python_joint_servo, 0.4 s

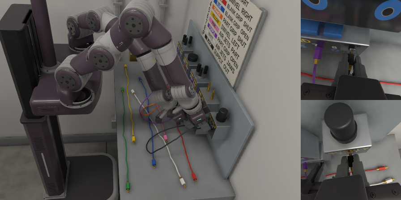R joints 19 48 -24 126 102 12 -121, 545 -314 183, 57 1 -82, 4 -100 1, 13. L joints -48 61 18 63 -81 29 116, 540 -187 62, 67 -3 -74, -5 -100 0, 15. Torso joints 784. Base. Camera 175 -955 888, 16 74 -65, 99 -13 9
right.servo_j([0.337, 0.840, -0.420, 2.195, 1.788, 0.206, -2.109])
right.gripper.move(0.013)
left.servo_j([-0.837, 1.063, 0.314, 1.107, -1.407, 0.502, 2.024])
left.gripper.move(0.015)
torso.move(0.784)
base.move(0.000, 0.000, 0.000)

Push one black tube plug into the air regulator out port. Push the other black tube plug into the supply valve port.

right.servo_j([0.324, 0.852, -0.380, 2.110, 1.666, 0.197, -1.972])
right.gripper.move(0.000)
left.servo_j([-0.817, 1.106, 0.276, 1.069, -1.374, 0.500, 1.967])
left.gripper.move(0.000)
